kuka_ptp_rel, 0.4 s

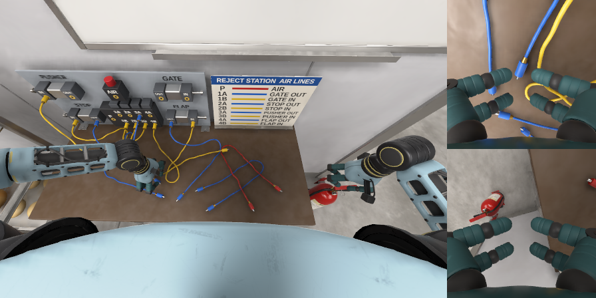R joints -38 51 25 131 55 -96 -55, 288 -386 131, 0 0 -100, 29 96 0, 20, tips 19 -18 109, 19 18 109, -19 18 109, -19 -18 109. L joints 68 70 -113 121 57 -58 -131, 317 274 35, 0 0 -100, 97 -23 0, 20, tips 19 18 109, 19 -18 109, -19 -18 109, -19 19 109. Torso joints 834. Base. Head 1 62. Camera 117 1 675, 47 1 -88, 2 -100 0

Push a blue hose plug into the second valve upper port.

R: PTP_REL {A1 0.09, A2 0.05, A3 -0.06, A4 -0.14, A5 0.04, A6 0.03, A7 -0.05}
R: GRIP(20.4)
L: PTP_REL {A1 -2.31, A2 -0.37, A3 -0.19, A4 -5.45, A5 0.67, A6 4.15, A7 -0.43}
L: GRIP(19.7)
